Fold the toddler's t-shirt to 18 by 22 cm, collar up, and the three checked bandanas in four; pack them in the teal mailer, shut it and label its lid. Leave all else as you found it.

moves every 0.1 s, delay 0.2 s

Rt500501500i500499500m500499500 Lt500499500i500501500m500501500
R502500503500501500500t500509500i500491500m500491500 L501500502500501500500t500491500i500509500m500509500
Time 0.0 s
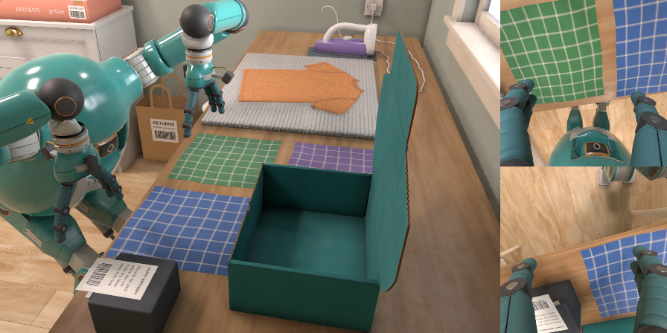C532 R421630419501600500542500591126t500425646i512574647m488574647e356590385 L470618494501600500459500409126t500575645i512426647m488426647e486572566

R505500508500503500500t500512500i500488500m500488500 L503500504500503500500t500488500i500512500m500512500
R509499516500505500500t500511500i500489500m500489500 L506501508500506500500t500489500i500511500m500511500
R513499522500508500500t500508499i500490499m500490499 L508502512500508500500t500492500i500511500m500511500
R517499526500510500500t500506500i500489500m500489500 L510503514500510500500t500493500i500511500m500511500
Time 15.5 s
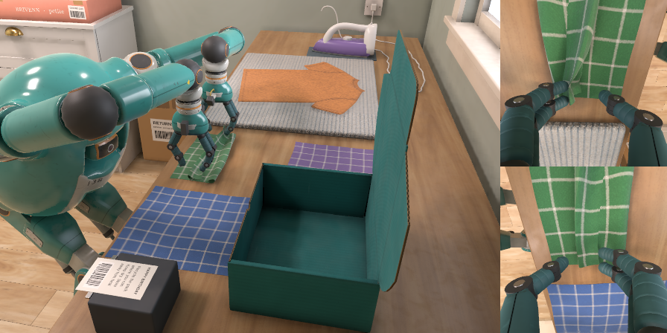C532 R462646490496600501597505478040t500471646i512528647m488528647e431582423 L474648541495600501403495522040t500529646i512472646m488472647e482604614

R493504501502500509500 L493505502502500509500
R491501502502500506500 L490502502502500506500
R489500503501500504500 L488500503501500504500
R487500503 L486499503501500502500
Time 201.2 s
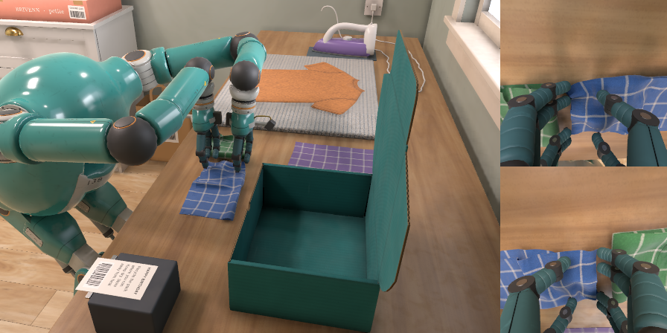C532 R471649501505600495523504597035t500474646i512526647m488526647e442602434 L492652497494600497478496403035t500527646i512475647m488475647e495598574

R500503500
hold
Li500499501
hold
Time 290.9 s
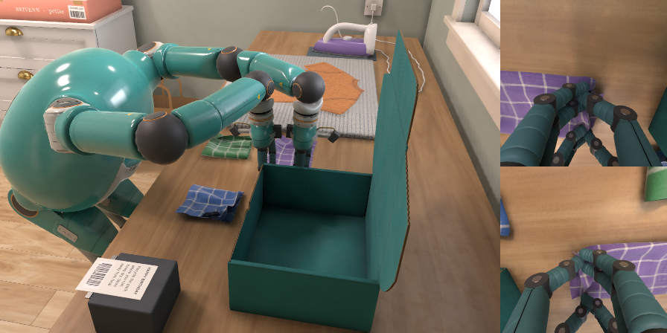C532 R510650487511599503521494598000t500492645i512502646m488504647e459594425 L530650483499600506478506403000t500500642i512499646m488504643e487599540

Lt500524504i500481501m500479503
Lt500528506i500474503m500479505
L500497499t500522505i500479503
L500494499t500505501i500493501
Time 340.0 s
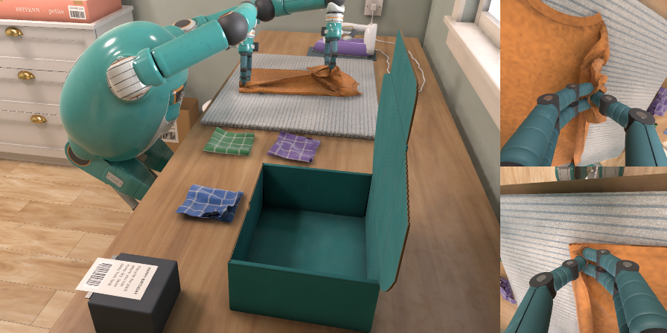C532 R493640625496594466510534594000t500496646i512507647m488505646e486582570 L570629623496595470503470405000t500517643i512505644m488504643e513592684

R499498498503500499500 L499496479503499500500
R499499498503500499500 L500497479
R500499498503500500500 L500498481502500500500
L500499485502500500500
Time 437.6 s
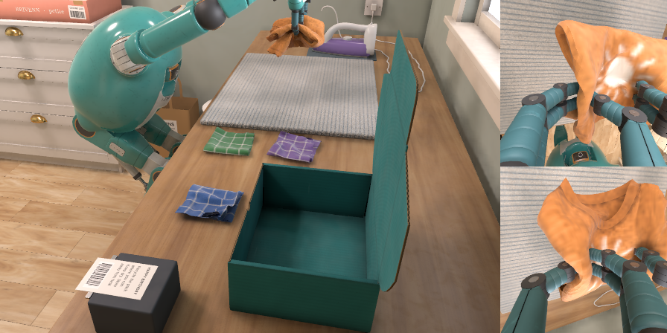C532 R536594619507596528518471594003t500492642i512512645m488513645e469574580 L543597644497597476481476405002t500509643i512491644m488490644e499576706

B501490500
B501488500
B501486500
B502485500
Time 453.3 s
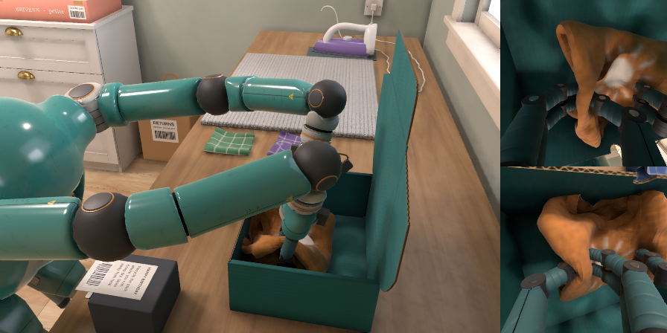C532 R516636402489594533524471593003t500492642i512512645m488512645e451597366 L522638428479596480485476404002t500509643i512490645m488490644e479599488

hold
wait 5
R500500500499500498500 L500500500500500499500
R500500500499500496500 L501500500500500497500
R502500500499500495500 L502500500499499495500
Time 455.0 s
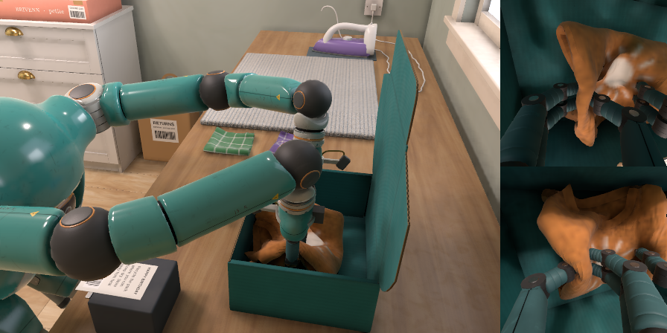C532 R520638401509595529518470594003t500492642i512512645m488512645e447596355 L526640427498597476480476405002t500509643i512490645m488490644e480600496

R508508497499500497500 L508507501
R506508496500500499500 L506508501
R504509496500500501500 L505509501500500501500
R502508497500500502500 L504508501
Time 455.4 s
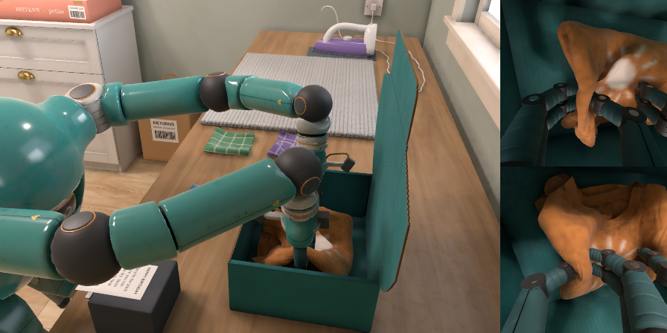C532 R524641399513595528517470594003t500492642i512512645m488512645e448597356 L530643427502597475479476405002t500509643i512490645m488490644e480601496

R501505498 L502506501500500501500
R500502499 L501503501
R500501500 L500501500
hold
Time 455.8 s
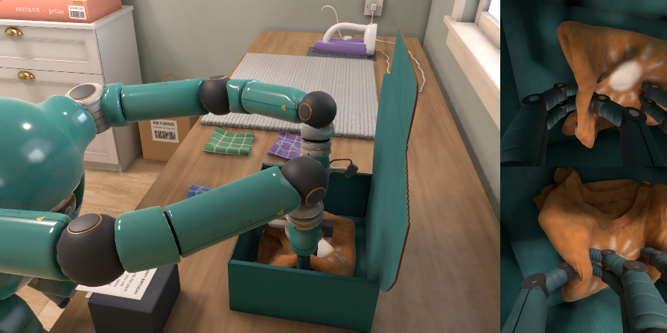C532 R524643399511595528517471594003t500492642i512512645m488512645e448599357 L531646427501597475479476405002t500509643i512490645m488490644e480603495

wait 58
R500501500501500501500 L500501501500500501500
R499503499 L500503501500500502500
R499505499501500501500 L500505501500500502500
R500506498501500502500 L500506502499500502500
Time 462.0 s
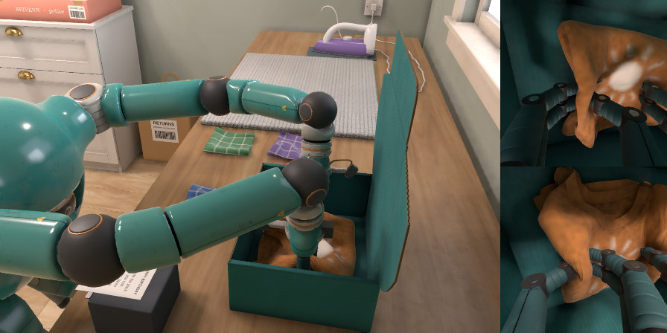C532 R524644399510595529517470594003t500492642i512512645m488512645e449599357 L531646427499597475480476405002t500509643i512490645m488490644e480603495

R500507498502500502500 L500506503499500502500
R499507498502500502500 L501507503499500502500
R499507498 L500507502499500502500
R499507498501500501500 L500507501
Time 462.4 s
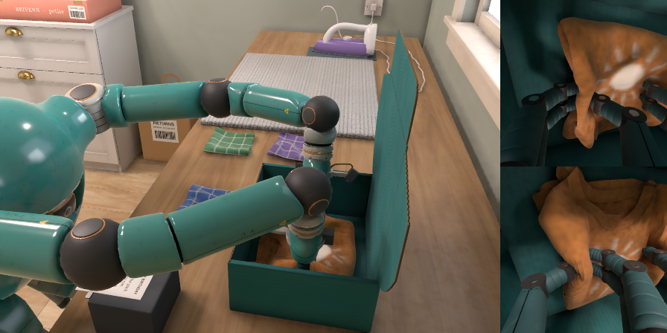C532 R524647398508595531518468593003t500492642i512512645m488513645e449601357 L531649428496597474480474406002t500509643i512490645m488490644e480605495

R500506499 L500505501500500501500
R500504498501500501500 L500504501500500501500
hold
R500503499
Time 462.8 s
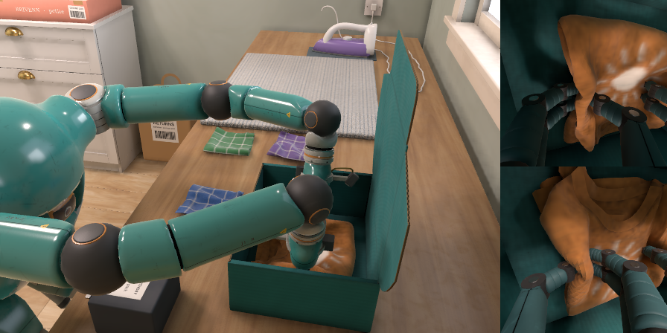C532 R524648398507594533518467593003t500492642i512512645m488513645e449603357 L531651428495596473481473406002t500509643i512490645m488490644e481606495

hold
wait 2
R499502499 L500500500500500501500
R499501499500500502500 L500499500500500502500
R498500499500500503500 L499499500501500502500
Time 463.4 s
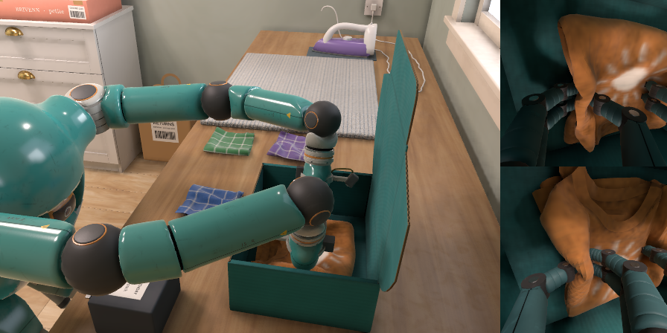C532 R524648398506594533518466592003t500492642i512512645m488513645e449603356 L531651429494596473481473406002t500509643i512490645m488490644e481606495

R497500499500500504500 L498499501501500503500
R497500499500500504500 L497499501501500504500
R497500500500500504500 L497499501501500504500
R496501500500500504500 L497500501501500503500
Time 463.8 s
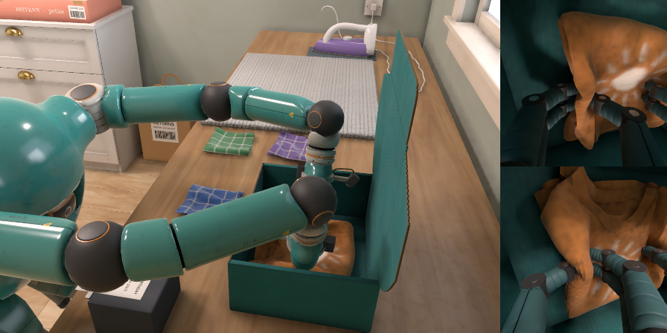C532 R523648398502594534520466592003t500492642i512512645m488513645e450603359 L530650429490596474482473405002t500509643i512490645m488490644e480606493

R497501500500500503500 L498500501500500502500
L498500501500500502500
hold
hold
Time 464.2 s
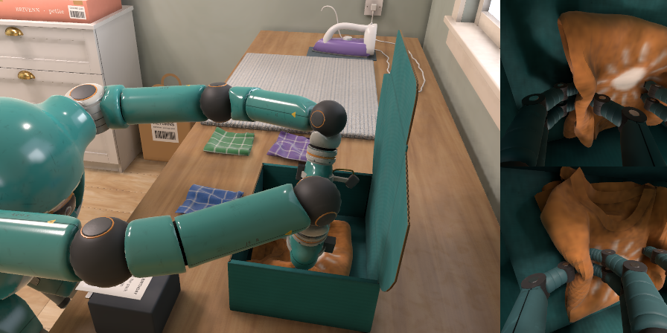C532 R522648398499594534521467592003t500492642i512512645m488513645e450603360 L529650429486596475483473405002t500509643i512490645m488490644e480606492

hold
R500501499 L501500500500500499500
R500501499499501499500 L502500500500500498500
R501501499499501497500 L502500500500500497500
R502501498499500496500 L502500500499500496500
R502501498499500497500 L503501500499499496500
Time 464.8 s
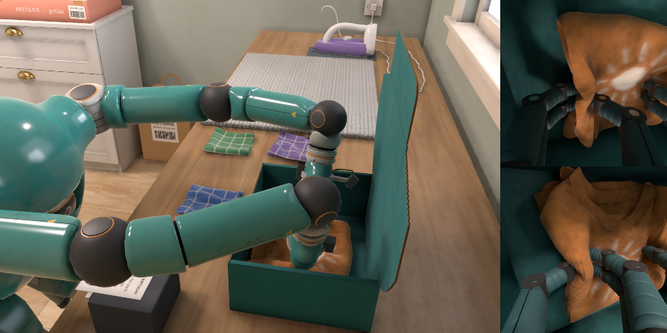C532 R522648398500594534521467592003t500492642i512512645m488513645e450603359 L529650429488596475483473405002t500509643i512490645m488490644e480605493

R502501499499500497500 L503501500499499496500
R503501498499500497500 L502500500
L502500500500500498500
R501500499500500499500 L502500500
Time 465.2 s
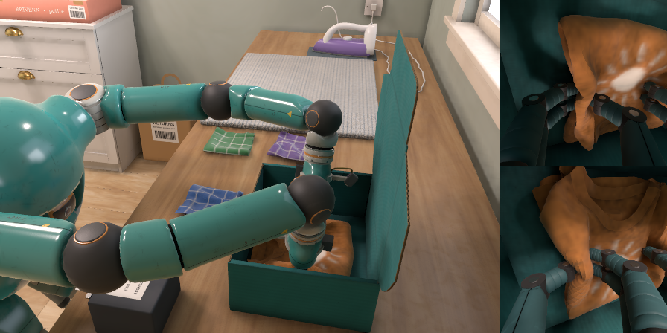C532 R523648398505594533519467592003t500492642i512512645m488513645e449603356 L530650429493596474482473406002t500509643i512490645m488490644e481606496

hold
hold
hold
R500501498499500500500t500521488i500480491m500480491 L500500501t500477487i500517492m500516493
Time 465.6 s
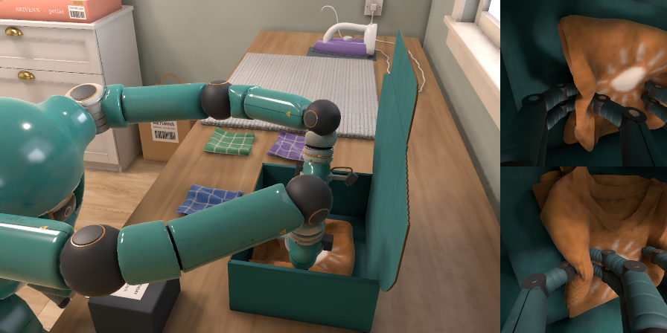C532 R523648398506594533518466592003t500492642i512512645m488513645e449603356 L530650429494596474481473406002t500509643i512490645m488490644e481606496

R500501497498500500500t500510494i500490495m500490495 L501500502501500500500t500488493i500507496m500506497
R500500497498501500500t500491501i500506500m500505500 L501500503502500499500t500507501i500492501m500492502
R500500497498501500500t500481503i500514501m500514501 Lt500518503i500483502m500484503
R500500497498500500500t500479503i500516501m500515501 L501500502501500500500t500519502i500482502m500482502
R500499498498500501500i500513501m500513501 L500499501502500500500t500517501i500488501m500488501
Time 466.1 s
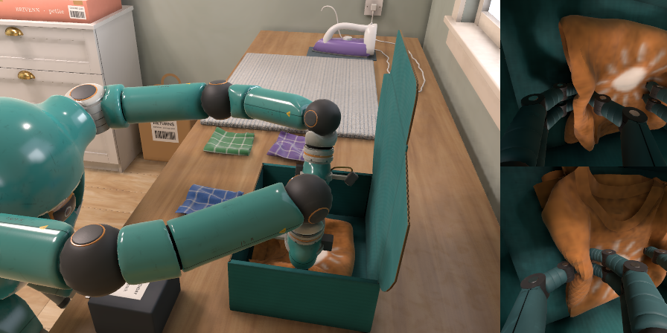C532 R523648397506595531519468593010t500488643i512515645m488516645e449602356 L531650429495597475481475405009t500513643i512487645m488487645e481605496

R500499499498500501500t500494501i500505501m500505501 L500499501t500506500i500495500m500495500
R500500499m500501500 L500499501501500499500t500501500i500499500
R500500499498500500500t500498501i500499500m500498500 L501500502502500500500t500498500
R500499498 L500499501502500500500
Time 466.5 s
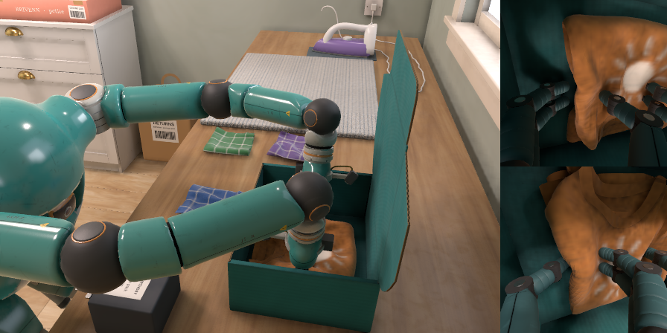C532 R523648396506596529519471594039t500472645i512529647m488529647e449602357 L531650430495597477481477405041t500530645i512473646m488472646e480605496

R499499499499500500500e500495500 L500499500
R500499499499500500500t500499500i500499500 L500499501501500500500
R500499499t500501500 L500499501501500500500
R500499500
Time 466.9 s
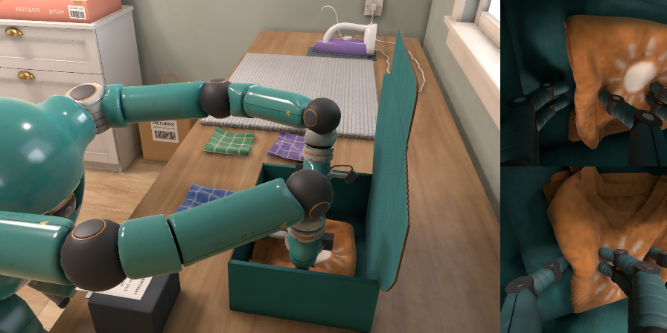C532 R523647396505596526519473594040t500471646i512528647m488527647e449600357 L531650431496598479481479404039t500529645i512473646m488473646e480604494

hold
hold
R500500499498500501500 L500499501502500499500
R499499497495500501500 L501499502505500499500
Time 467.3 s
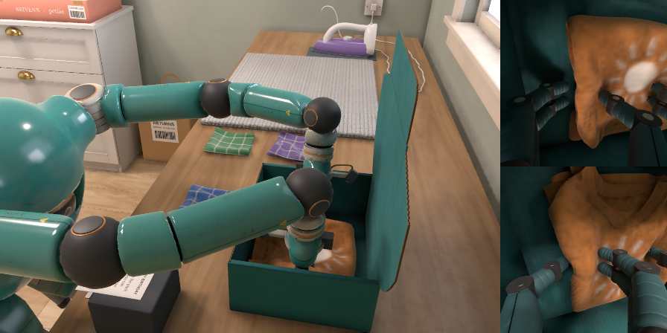C532 R523647395505596526519473595038t500472646i512527647m488527647e449600357 L531649431496598480481479404039t500529645i512473646m488473646e480604494

R499496496492500501500 L501496503507500499500
R499493496491500502500 L500493504509500498500
R499488497492500501500 L500489505508500497500
R498484496494500499500 L499484504505500497500
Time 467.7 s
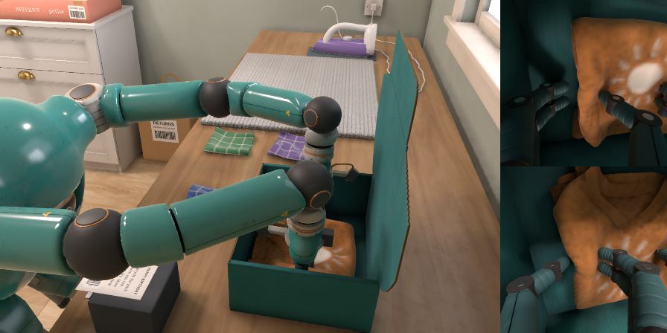C532 R522645394503599516519483597038t500472646i512527647m488527647e450598361 L531648432498599490481489402039t500529645i512473646m488473646e480601491

R498479497497500498500 L498479503502500497500
R497476497499500497500 L498476503500500497500
R496476497500500497500t500500499 L497477504499500498500
R495477497501500498500 L496477505498500499500
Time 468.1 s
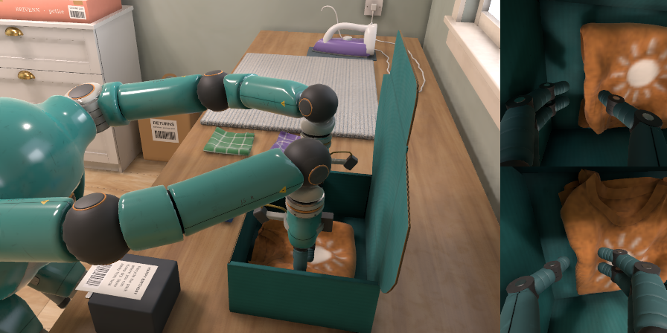C532 R522637393506599511519488597037t500473646i512527647m488527647e449593361 L531639434503600494480494402038t500529645i512473646m488473646e479596491

R494477497502500498500e493486491 L496477506497500499500m500499500
R493477496503500498500t500496500 L496477507497500499500
R493479495503500498500 L495479508497500499500
R493481494502501498500t500494500 L495482508497500499500i500497501m500495501
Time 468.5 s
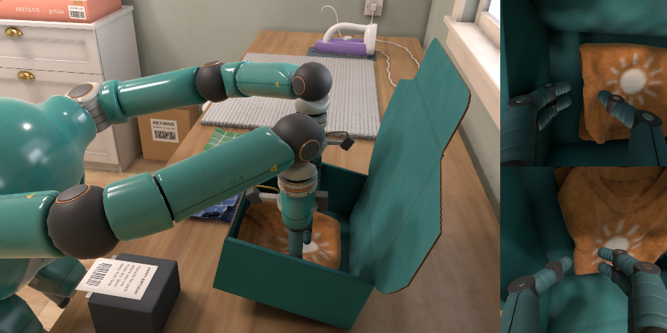C532 R519627393509599513518485597034t500476645i512527647m488527647e446587358 L529629435504599490479491403035t500529645i512475646m488477646e478592494

R494485494502501498500 L496486508i500497501m500492501
R496489493t500493501 L498489508498499499500m500489501
R498495493t500492501 Li500500499m500487501
Rt500491501 Li500501499m500485500
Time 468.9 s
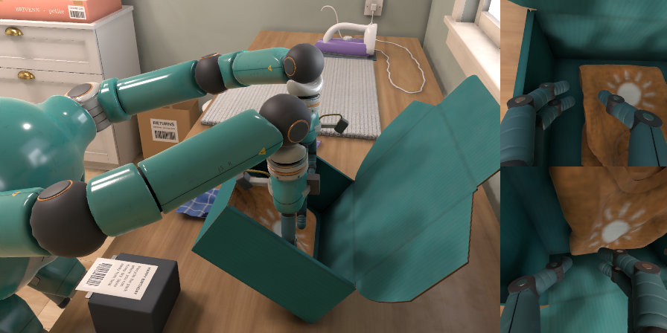C532 R517621393512598515517483597034t500476645i512527647m488527647e444585355 L526623435506599488479489403035t500529645i512472647m488481646e478589498

Rt500491500 L502500507499500501500m500484500
Rt500491500 Lm500483500
Rt500491500 Lm500482500
Rt500490500 Lm500482500
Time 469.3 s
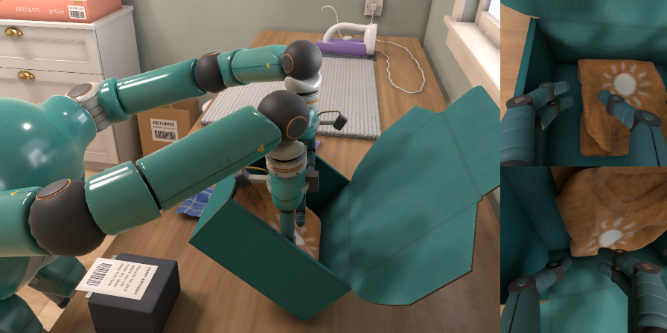C532 R516620394512598515517483597036t500474646i512527647m488527647e444584355 L526622435506599487479489403036t500529645i512473646m488478646e478589498

Lm500482499
Lm500482499
R499501492501501499500t500490499 L502501509499500500500
R498501492501501498500t500489499 L501501510499500499500m500482500
R496501493501501497500 L499501510499500498500
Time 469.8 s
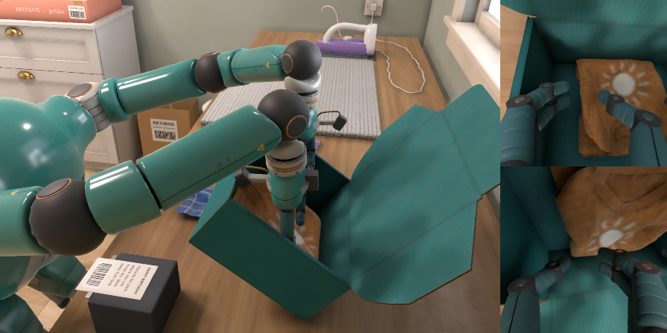C532 R516620394512598515517483597036t500473646i512527647m488527647e444584355 L526623435507599488479489403038t500529645i512473646m488474646e478589498

R495502493501501496500 L498501511498499497500
R495503494501501496500t500490500 L498501512498499496500
R494503495501501495500 L497502513498500495500m500484499
R494503496501501495500 L497502513498500495500
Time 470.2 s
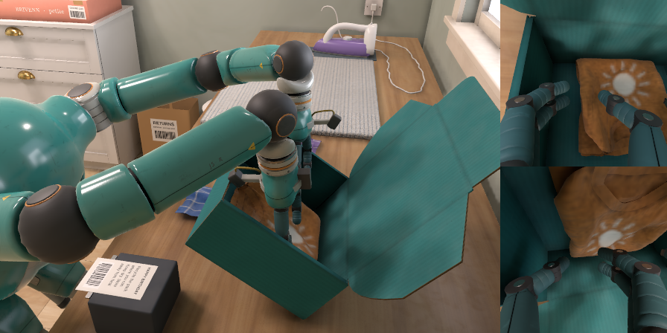C532 R514621396517597514516483597038t500472645i512527647m488527647e442584351 L524623436512598487479490403038t500529645i512473646m488473647e477589503

R495503496501501495500 L498502512498500495500m500484499
R496503496501501495500 L499502512499500496500
R496503496501501495500 L499502512499500496500
R497503496501500495500t500491500 L500503512498500495500e496500521
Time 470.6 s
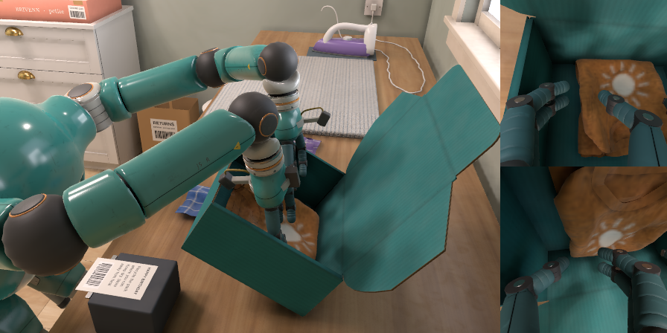C532 R513622398525596513515482597039t500471645i512527647m488527647e440584346 L522624438520597486477491403039t500529645i512473646m488472647e477590509

R498503496501500495500e492499488 L500503512498500495500m500486499
R498503496500500495500t500492500 L501502512498500496500
R498503496500501495500 L501502511498500496500m500487499
R498504497501501495500 L501503512498500495500
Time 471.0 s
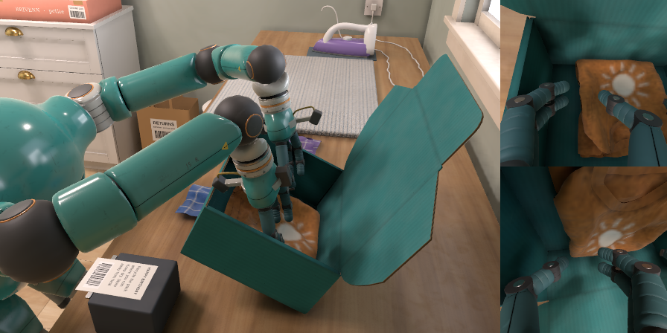C532 R512623399532594512514482597039t500471646i512527647m488527647e438584344 L521624439527595485477491403039t500529645i512473646m488471647e476590514

R499504497501500495500t500493500 L501504512498500495500
R499504496501500495500 L502504512499500496500m500488499
R500504496501500495500 L503503511499501496500
R500504495500501496500t500494500 L503502510499501497500
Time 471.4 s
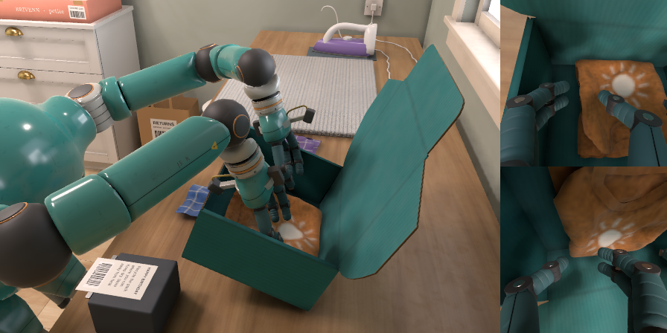C532 R511624401539591512513482598039t500470646i512527647m488527647e437584342 L521626441534593484476492403039t500529645i512473646m488472646e475590519

R500503494500501497500 L502502510499500498500m500488500
L502501509499500499500
Rt500494500 L503501508m500489500
R500501492
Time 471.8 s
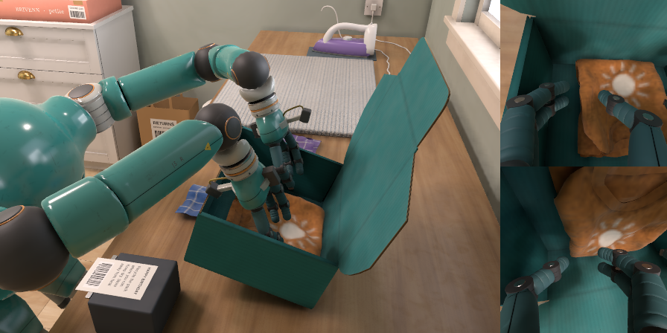C532 R511625402543590511513482598039t500471646i512527647m488527647e436584341 L521626442538591484476493403039t500529645i512473646m488471647e475591521

hold
Rt500494499
R501501492 L503501507499500500500m500490500
R502502492501500498500 L505502506499500499500
R504504491500500497500t500493500 L506503505499501497500
R505504490500500496500 L507504503498501496500
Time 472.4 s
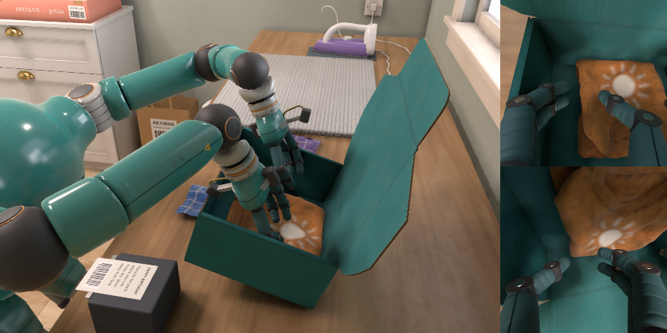C532 R512625402544589511513482598037t500473645i512527647m488527647e436584341 L521627442539591484476493403039t500529645i512473646m488472647e475591521

R507505490500500495500 L509504503498500495500
R507505489500500494500 L510505502498500495500m500490499
R507506488500500494500 L510505501498501495500
R508506488500500494500t500493500 L510505501498501495500m500491499
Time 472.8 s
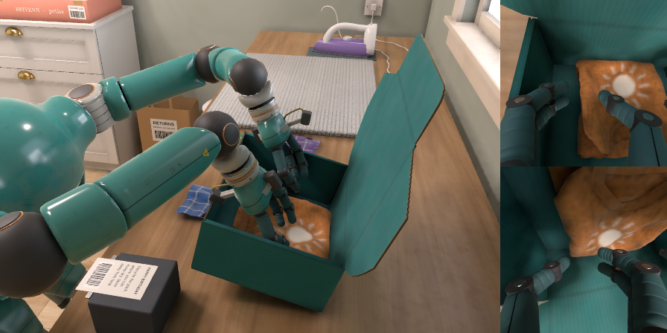C532 R515627401550586510511482598038t500472645i512527647m488527647e436586340 L524628441545587482475493403039t500529645i512473646m488472647e475592521

R509505487499500494500 L510505500499500495500m500490500
R509505486499500495500 L510505499499500495500
R509505485500500495500 L511504497498501495500
R509506485500500495500 L511505497498501495500
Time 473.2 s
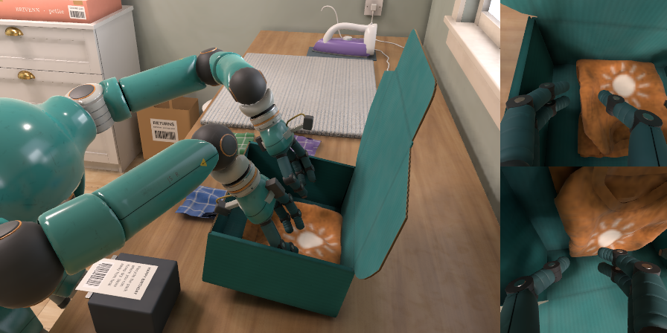C532 R518629398557582508510483598038t500472645i512527647m488527647e435587338 L528630438552583481474493404038t500529645i512473646m488473647e476594520

R508506485499500495500 L511505497499500495500
R508506486499500495500e493503490 L510506498499500495500
R507506488500500495500 L509506499498500495500
R506507490500500495500 L507506501498500495500
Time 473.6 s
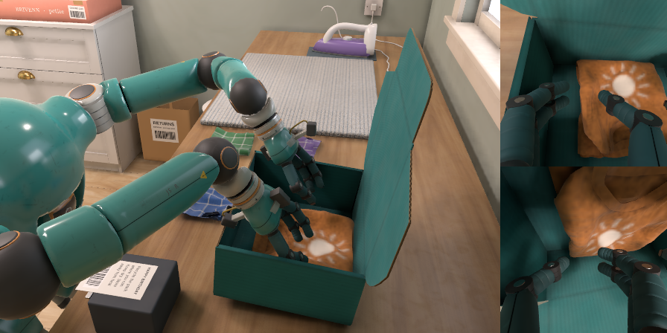C532 R522631395563578507508484598038t500471645i512527647m488527647e434589336 L532632435558579479474494404039t500529645i512473646m488473647e476596518

R504507491500500496500 L506506502499501496500
R503505492500500497500 L505505503
L503503504500500499500
R500502494500500499500t500495501
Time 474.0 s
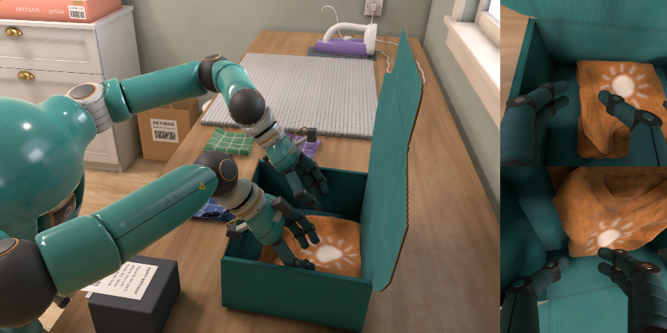C532 R525633393567574507508484598039t500471645i512527647m488527647e434591335 L533634433562575478473494404039t500529645i512473646m488472647e477597518

Lm500491500
hold
hold
R500501497t500497500 L502500503m500492499
R501501499t500497499 L502500501
